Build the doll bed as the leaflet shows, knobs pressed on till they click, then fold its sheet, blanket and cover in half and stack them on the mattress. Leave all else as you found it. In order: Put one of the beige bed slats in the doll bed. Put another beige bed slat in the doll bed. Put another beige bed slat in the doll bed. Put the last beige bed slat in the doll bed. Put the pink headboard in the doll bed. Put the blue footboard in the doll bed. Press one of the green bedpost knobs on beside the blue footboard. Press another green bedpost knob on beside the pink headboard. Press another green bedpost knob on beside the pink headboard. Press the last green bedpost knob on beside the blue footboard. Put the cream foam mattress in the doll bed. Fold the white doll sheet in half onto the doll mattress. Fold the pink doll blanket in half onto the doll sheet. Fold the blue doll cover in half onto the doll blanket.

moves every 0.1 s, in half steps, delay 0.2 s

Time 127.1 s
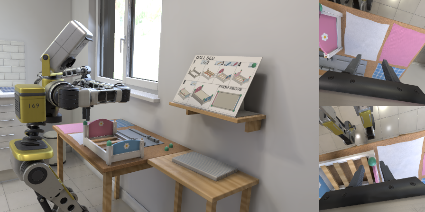C510 R393596631499600500440500580045e451549589 L380581687507600505440500580060e307543692

R598502494504500494500
R602512494504500494500
R604512494504500494500
R604512494504500494500
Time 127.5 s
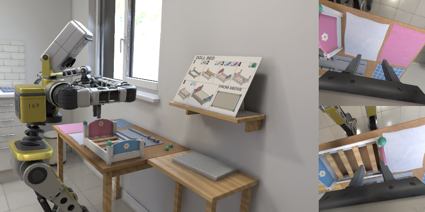C510 R412593630503600502440500580045e460547580 L381581687507600505440500580060e307543692

R604512494504500494500
R604512494504500494500
R604512494504500494500
R604510494504500494500
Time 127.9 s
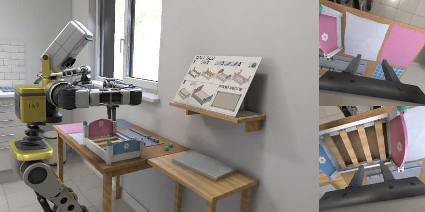C510 R435596629507600506440500580045e468548566 L380581687507600505440500580060e307543692

R606510496504500492500
R604512494504500492500
R604512494504500494500
R604510494504500494500
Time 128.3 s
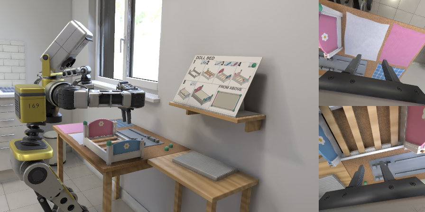C510 R458598628511599509440500580045e473549555 L380581687507600505440500580060e307543692

R604510494504500494500
R604510494504500494500
R604512494504500492500
R600518496504500492500
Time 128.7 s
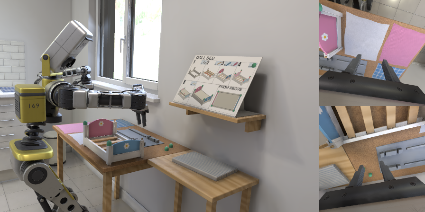C510 R480600626515598511440500580045e474550549 L380581687507600505440500580060e307543692

R596524498504500494500
R584536504504500496500
R570546508504502496500
R554556511
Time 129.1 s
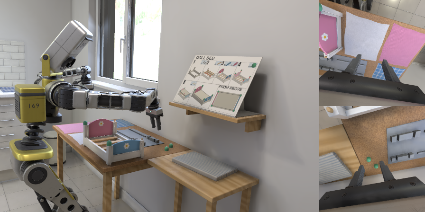C510 R502605626519597514440500580045e474552547 L380581687507600505440500580060e307543692

R542562515
R530564517
R522560517
R516552514
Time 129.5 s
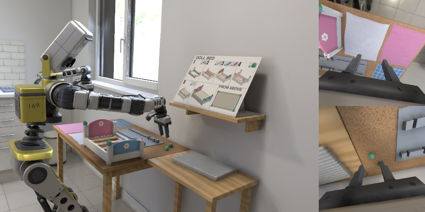C510 R513617628520597515440500580045e473558553 L380581687507600505440500580060e307543692

R510542510
R506528508
R504516506
R502508502
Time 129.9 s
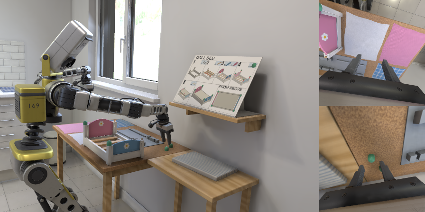C510 R517628630520597515440500580045e470563560 L381581687507600505440500580060e307543692

hold
hold
hold
hold
hold
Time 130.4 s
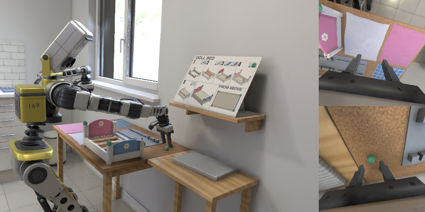C510 R517629631520597515440500580045e469564561 L380581687507600505440500580060e307543692

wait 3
R502506500
R502514500
R500522500
R500524500
R500526500
R500526500
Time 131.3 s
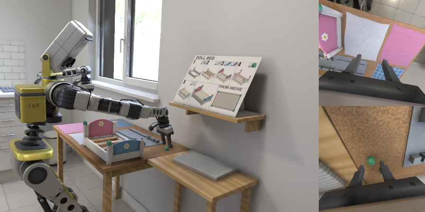C510 R517632631520597515440500580045e468565562 L380581687507600505440500580060e307543692

R500522500
R500514500
hold
hold
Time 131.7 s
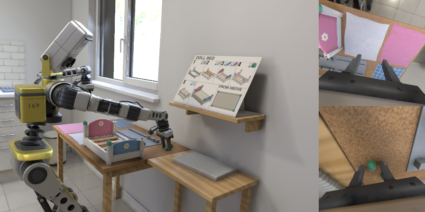C510 R517637631520597515440500580045e467568564 L381581687507600505440500580060e307543692

R500500500500500498460
R500500500500500498460
R500500498500500500473
R500500498
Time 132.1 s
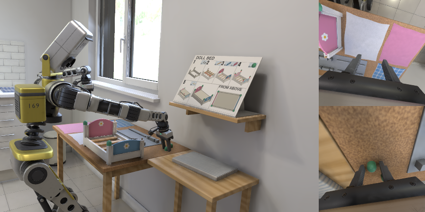C510 R517638631521597515440500580027e467568564 L380581687507600505440500580060e307543692

hold
hold
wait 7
R500496500
R500490500
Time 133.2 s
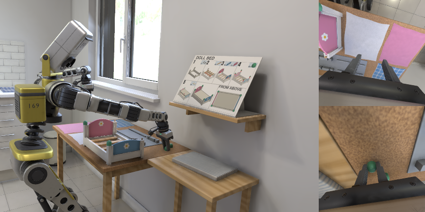C510 R517638631521597515440500580024e467568564 L380581687507600505440500580060e307543692

R500480500
R500472500
R498466500
R494462502
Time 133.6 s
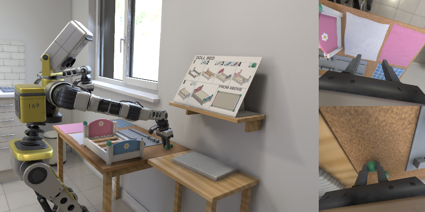C510 R517635631521597515440500580024e467567563 L381581687507600505440500580060e307543692

R488460506
R478460507
R466464511
R456468517
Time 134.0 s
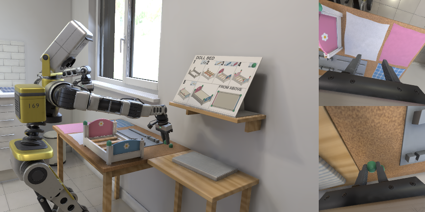C510 R515627631521597515440500580024e469563561 L380581687507600505440500580060e307543692

R450472521
R448472521
R446474519
R446474519
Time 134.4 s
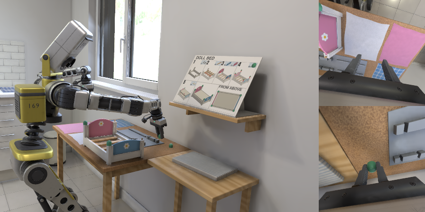C510 R505620635521596515440500580024e471560559 L380581687507600505440500580060e307543692

R446474521
R443474523
R445474523
R446474521
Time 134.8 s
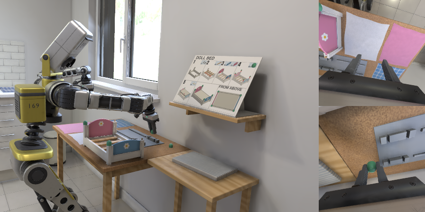C510 R493614639521597515440500580024e471557559 L380581687507600505440500580060e307543692

R446474521
R446474521
R446472521
R444474521
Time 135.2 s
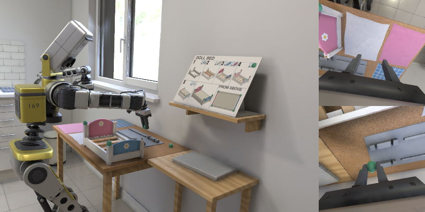C510 R481608644521597515440500580024e470554563 L381581687507600505440500580060e307543692

R444474521
R446474521
R448476519
R446482519
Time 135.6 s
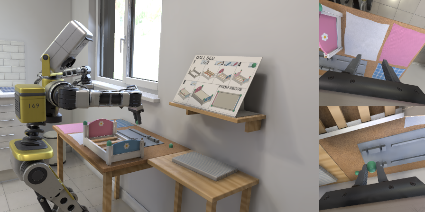C510 R469602649521597515440500580024e467551568 L380581687507600505440500580060e307543692

R448484519
R450486519
R452490517
R452494515
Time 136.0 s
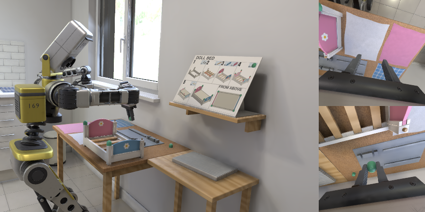C510 R458598653521597515440500580024e464549574 L380581687507600505440500580060e307543692

R454498515
R454498515
R456500515
R458500515
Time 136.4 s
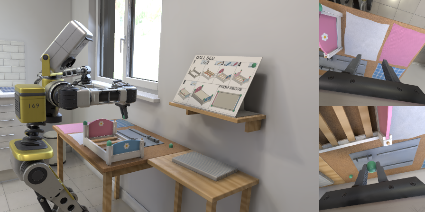C510 R448597656521597515440500580024e461548579 L380581687507600505440500580060e307543692

R458500513
R458500513e479510524
R462504513e482512520
R470508511e484506516
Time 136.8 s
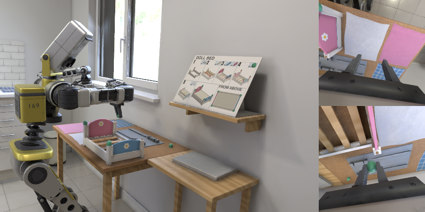C510 R438597659521597515440500580024e456548584 L380581687507600505440500580060e307543692

R480514506
R490518502
R496514500
R500508500
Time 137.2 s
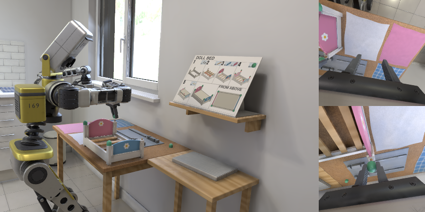C510 R432599661521597515440500580024e453549588 L380581687507600505440500580060e307543692

R500504500
hold
hold
hold
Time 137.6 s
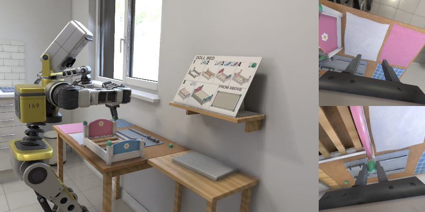C510 R432601661521597515440500580024e453551588 L380581687507600505440500580060e307543692

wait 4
R500502500
R500504500
R500506500
R500508500
R500508500
R500508500
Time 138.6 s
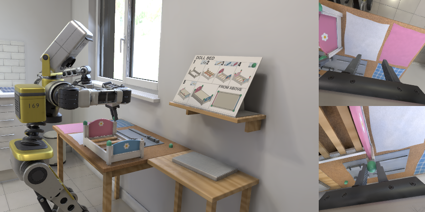C510 R432602661521597515440500580024e453551588 L380581687507600505440500580060e307543692

R500506500
R500506500
hold
hold
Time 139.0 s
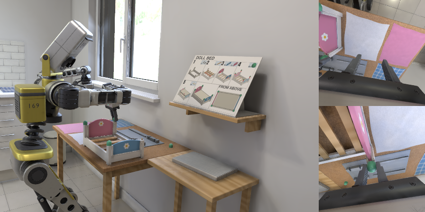C510 R432603661521597515440500580024e453552588 L380581687507600505440500580060e307543692

hold
R500500500
R502502500
R502504500
R500504500
R500504500
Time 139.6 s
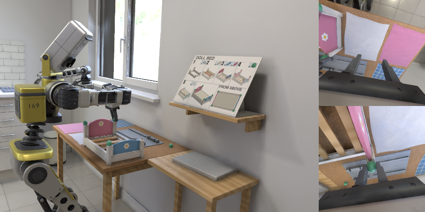C510 R432604661521597515440500580024e453552588 L380581687507600505440500580060e307543692

R500506500
hold
hold
hold
R502508500
R502510500
R502512500
hold
hold
R502514500
hold
R502516500
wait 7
R502514500
R502510500
R500506500
R500500500
R500498500
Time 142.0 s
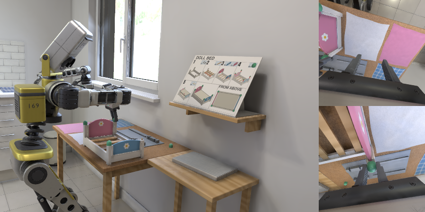C510 R432604661521596516440500580024e453552588 L380581687507600505440500580060e307543692

R500494500
hold
hold
hold
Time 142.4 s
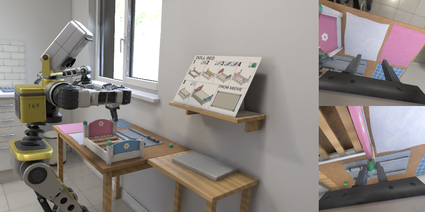C510 R432604661521597515440500580024e453552588 L380581687507600505440500580060e307543692

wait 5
R500496500
R500492500
R500488500
R500488500
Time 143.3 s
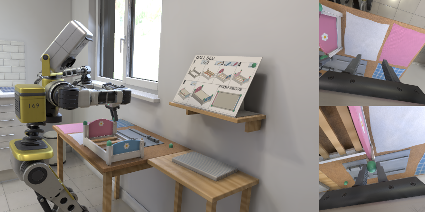C510 R432603661521597515440500580024e453551588 L380581687507600505440500580060e307543692

R500488500
R500492500
R500496500
hold
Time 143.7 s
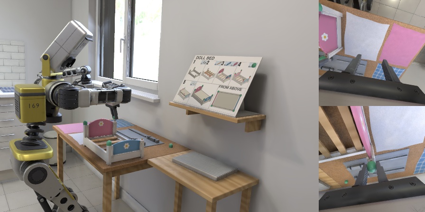C510 R432600661521597515440500580024e453550588 L380581687507600505440500580060e307543692

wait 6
R500502500
R500506500
R500510500
R500510500
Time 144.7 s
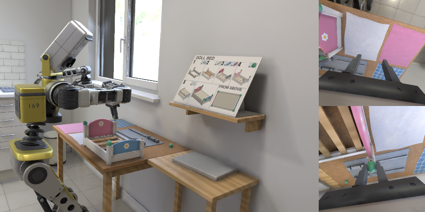C510 R432600661521597515440500580024e453550588 L380581687507600505440500580060e307543692

R500510500
R500512500
R500510500
R500506500
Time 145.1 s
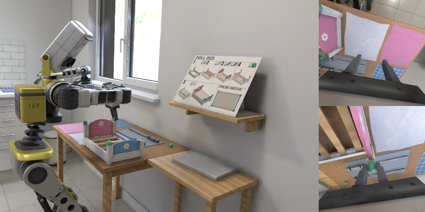C510 R432602661521597515440500580024e453551588 L380581687507600505440500580060e307543692

R500504500
hold
hold
hold
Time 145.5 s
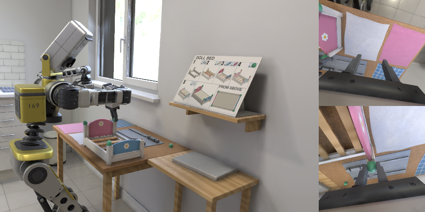C510 R432604661521597515440500580024e453552588 L380581687507600505440500580060e307543692

R500502500
R500504500
R500504502
R500506502
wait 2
R502508500
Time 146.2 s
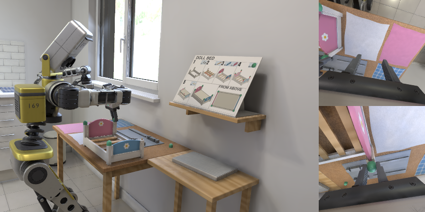C510 R432604661521596516440500580024e452552588 L380581687507600505440500580060e307543692

R502510502
hold
R502512502
hold
hold
R502514502
R502516502
hold
R502518502
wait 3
